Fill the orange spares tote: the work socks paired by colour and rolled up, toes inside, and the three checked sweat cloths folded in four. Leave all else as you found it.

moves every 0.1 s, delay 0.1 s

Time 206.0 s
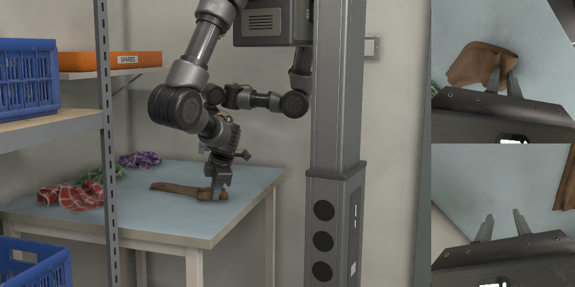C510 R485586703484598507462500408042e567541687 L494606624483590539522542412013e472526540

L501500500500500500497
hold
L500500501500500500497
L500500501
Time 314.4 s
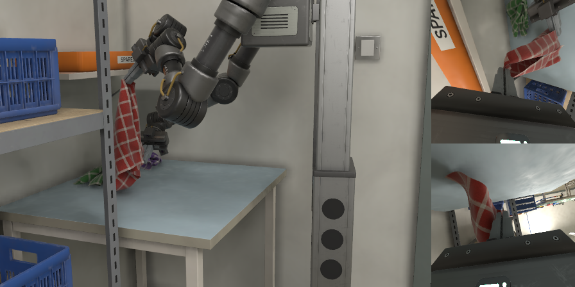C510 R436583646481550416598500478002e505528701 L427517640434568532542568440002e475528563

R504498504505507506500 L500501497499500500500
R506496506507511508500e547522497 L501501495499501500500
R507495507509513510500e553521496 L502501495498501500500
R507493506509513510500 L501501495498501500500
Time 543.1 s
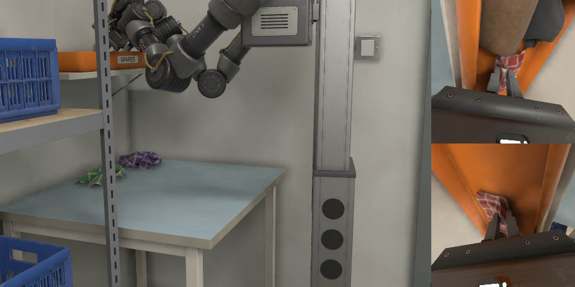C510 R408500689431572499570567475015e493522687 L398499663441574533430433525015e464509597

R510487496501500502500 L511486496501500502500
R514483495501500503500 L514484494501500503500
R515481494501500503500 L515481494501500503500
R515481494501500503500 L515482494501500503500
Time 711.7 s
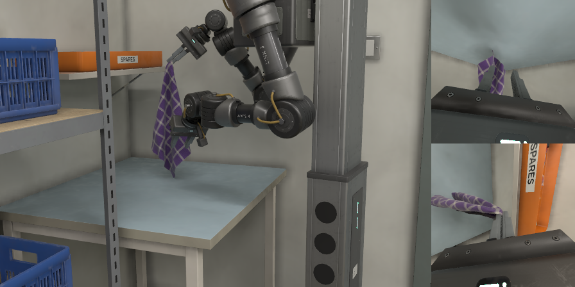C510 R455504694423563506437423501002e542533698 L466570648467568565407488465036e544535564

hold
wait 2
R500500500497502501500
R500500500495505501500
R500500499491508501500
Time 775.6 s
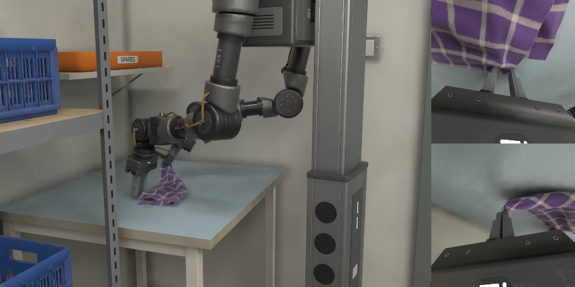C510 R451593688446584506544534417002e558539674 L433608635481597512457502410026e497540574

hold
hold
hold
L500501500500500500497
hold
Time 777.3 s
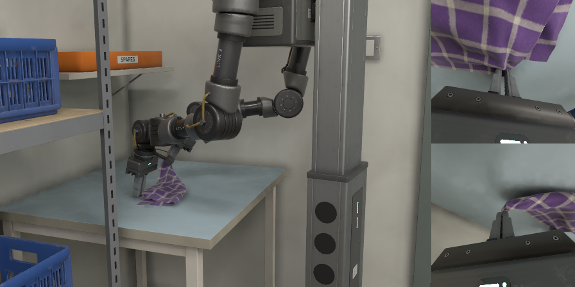C510 R451592688446584506544534417002e558539674 L433608635481597512457502410009e497540574

hold
hold
hold
hold
L500502499499500500506
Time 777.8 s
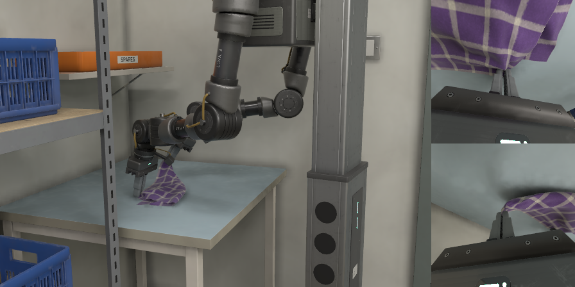C510 R451592688446584506544534417002e558539674 L433608635481597512457502410006e497540574

hold
L500501499500500499490
L500500500
L500499500
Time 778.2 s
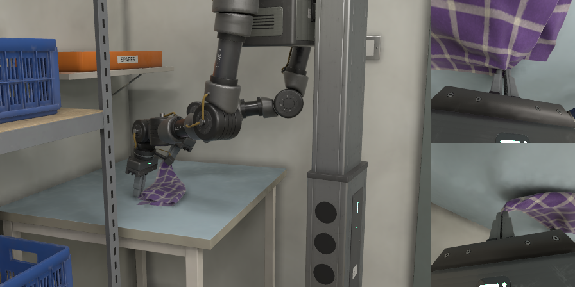C510 R451592688446584506544534417002e558539674 L433608635481597512457503410005e497540574

L500499500
hold
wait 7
R500499501499501500500 L500497499500500501500
R500497501499501501500 L500493499
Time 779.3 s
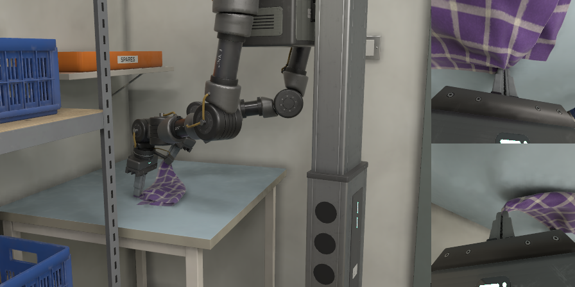C510 R451592688446584506544534417002e558539674 L433608635481598512457503410002e497540574

R500494501499502501500 L499488499501500502500
R500492501498503501500 L498484500502500503500
R499491501498503501500 L498482499502500503500
R499491501498503502500 L499482500502500503500
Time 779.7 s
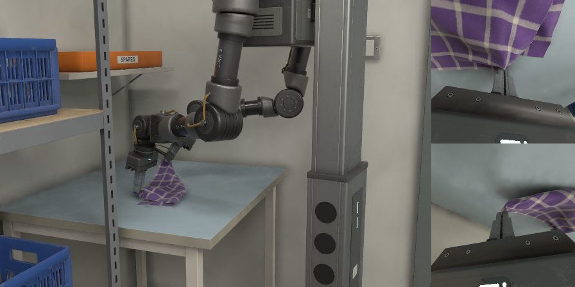C510 R451590688445583506541533415002e558539673 L433603635478597513456503410002e498540571

R499491501 L499482500502500502500
R499490501499502501500 L500482500502500502500
R499490501499502501500 L500482499502500502500
R499490501499503501500 L500483499502500502500
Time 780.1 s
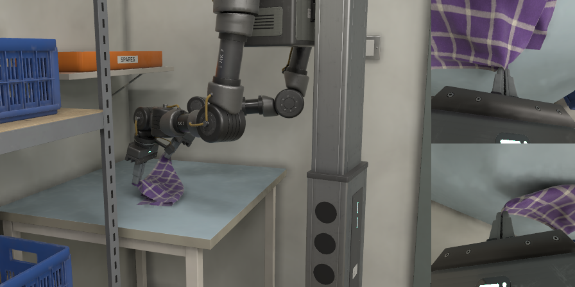C510 R451587689444582506538532413002e558539673 L433595635475596516456504410002e500541570

R499490501499503501500 L499483499502500502500
R499490501 L500483500501500502500
R499492501499502500500 L500486500501500502500
R499494501e500501505 L500490500
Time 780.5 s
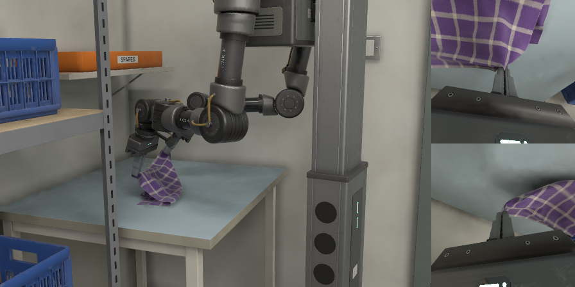C510 R450583689443582507535532412002e558539673 L433589635473594518456504410002e501541568

R499497501e501501508 L500493499
R500498501e502501509 L500496500
Re501500505
hold
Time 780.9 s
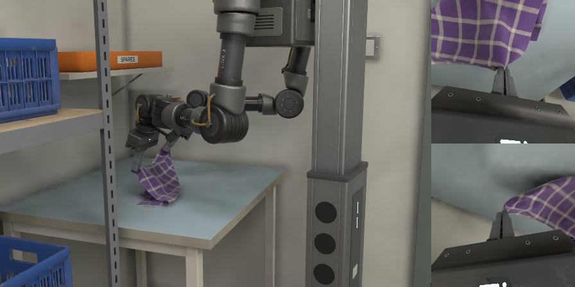C510 R450581689443582507534531411002e558539675 L432586634472594518456505410002e501541568

hold
hold
R500495500499502501500 L500493500501500501500
R500488501498503501500 L500486500502500502500
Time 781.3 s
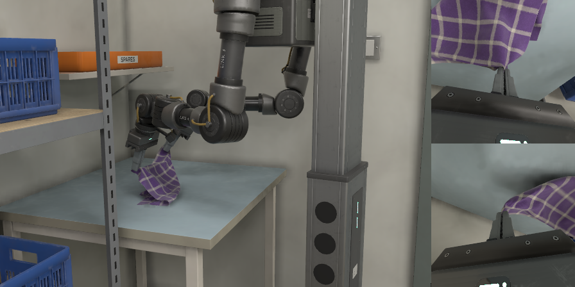C510 R450581689443582507534531411002e559539675 L432586634472594519456505410002e501541568

R499480502497504501500 L500478500502500504500
R499475503497505501500 L500472499502500505500
R498471502497507502500 L499469499502500505500
R498471502497507502500 L499468500503500505500
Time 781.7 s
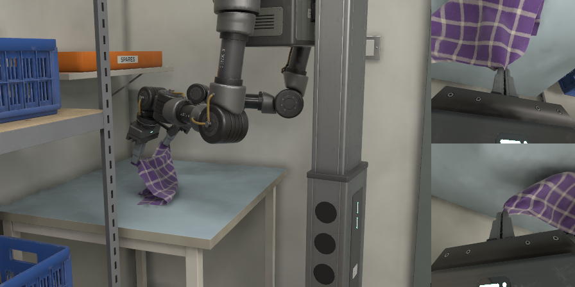C510 R450573690442581507528528408002e558539676 L432577634467592521456505410002e500541564

R498470503496507502500 L499468500503499505500
R499471504496506502500 L499468500503500505500
R499471503496506502500 L499468500503500505500
R499471503496506502500 L500468500503500505500
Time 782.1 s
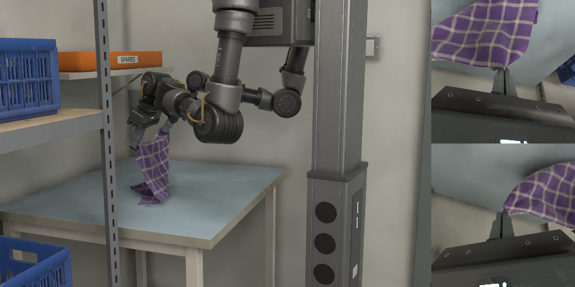C510 R449562691440580508519524405002e555539680 L432565634461589525456505410002e497540561

R498471503495506502500 L499468499503499504500
R498471503494505503500 L499468498503499504500e495499500
R499471503494504504500 L499468498504499504500e496499502
R500471503494504504500 L499468498504499504500e493499500
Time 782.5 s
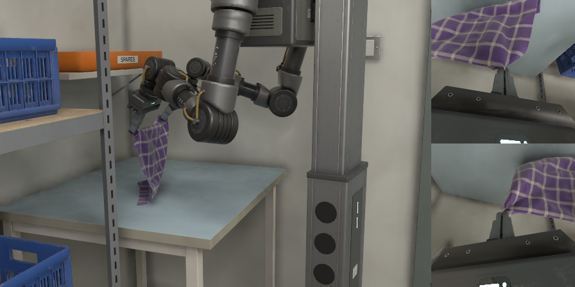C510 R449550692438578507511518402002e552538681 L432552634455585528457507410002e493539559

R499470504494505504500 L499468498504499504500e492499502
R499470504493505503500 L499468498503498504500e490498502
R498470504494505503500 L499468498503498504500e490498503
R499471504494505504500 L499469498503498504500e491498504
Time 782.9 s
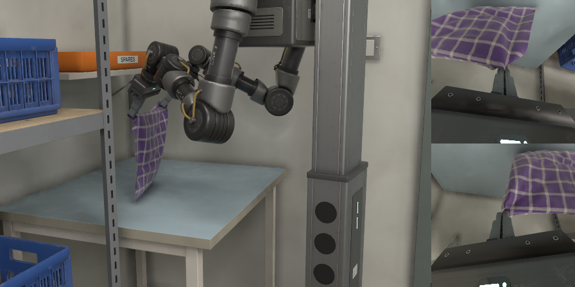C510 R449539693435576504505509401002e548537682 L431539633450581531458509410002e490539560

R499476504495504503500 L500474498503499503500e492499504
R500482503496503503500 L500480498502499502500
R500489502 L500488498501500501500
R500494503499502501500 L499493499500500501500
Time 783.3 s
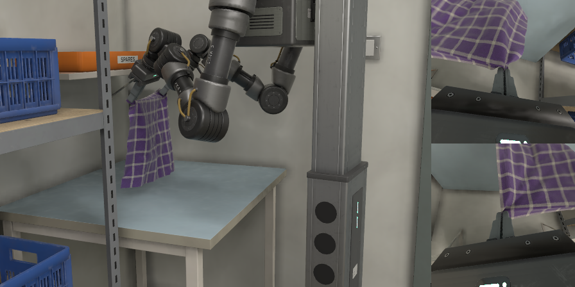C510 R448530694432573502500503400002e545536684 L431530632447578534459511410002e488538562

R500498503500501500500 L500497499500500501500
hold
hold
hold
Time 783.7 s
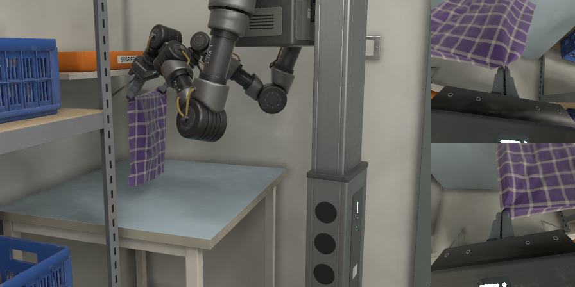C510 R448529694431573502499502400002e545536684 L431528633446577534459511410002e487538562

hold
R500501502
hold
hold
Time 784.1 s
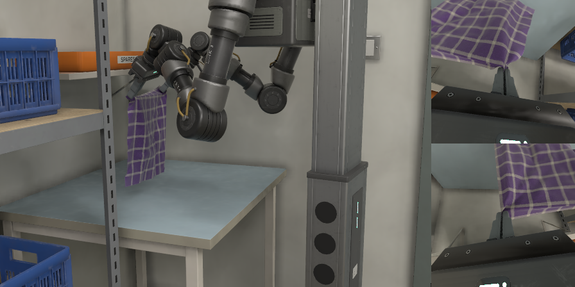C510 R448529694431573502499502400002e545535684 L431528632446577534459511410002e487538562

hold
hold
hold
hold
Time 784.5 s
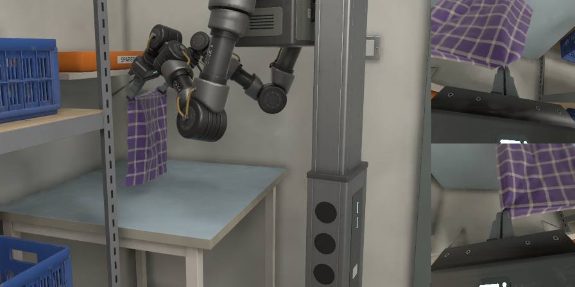C510 R448529694431573502499502400002e545535684 L431528632446577534459511410002e487538562

hold
hold
hold
hold
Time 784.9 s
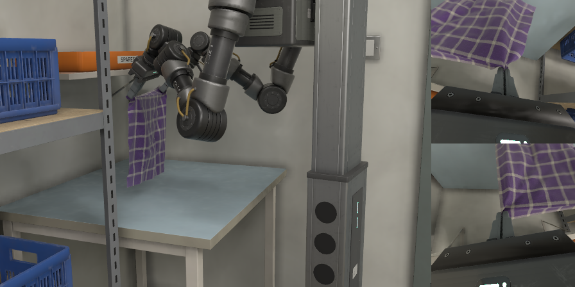C510 R448529694431573502499502400002e545535684 L431528632446577534459511410002e487538562

hold
hold
hold
hold
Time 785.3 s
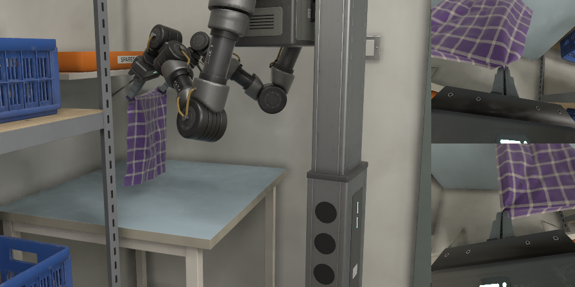C510 R448529694431573502499502400002e545535684 L431528632446577534459511410002e487538562

hold
hold
hold
hold
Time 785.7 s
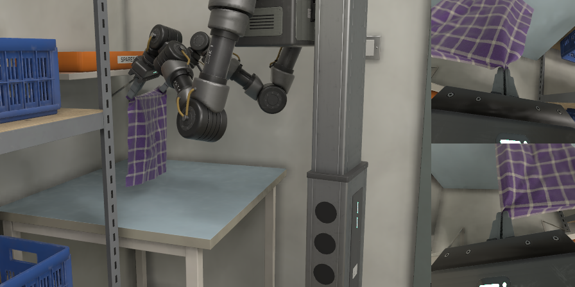C510 R448529694431573502499502400002e545535684 L431528632446577534459511410002e487538562

hold
hold
hold
hold
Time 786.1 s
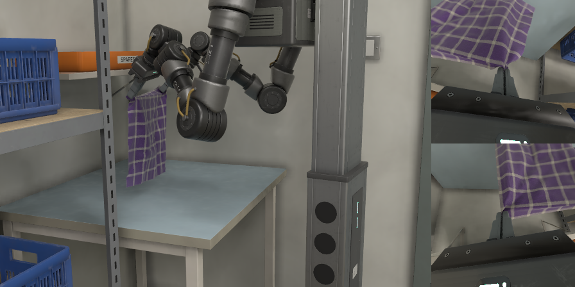C510 R448529694431573502499502400002e545535684 L431528632446577534459511410002e487538562

hold
hold
hold
hold
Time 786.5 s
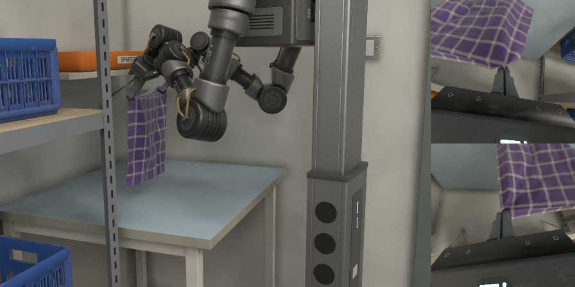C510 R448529694431573502499502400002e545535684 L431528632446577534459511410002e487538562

hold
R502505502502502501500 L501506499499499498500
R503511501504503503500 L503511498499499497500
R506517500507505505500 L506518497499499495500
R509521499507506505500 L510521497500498494500
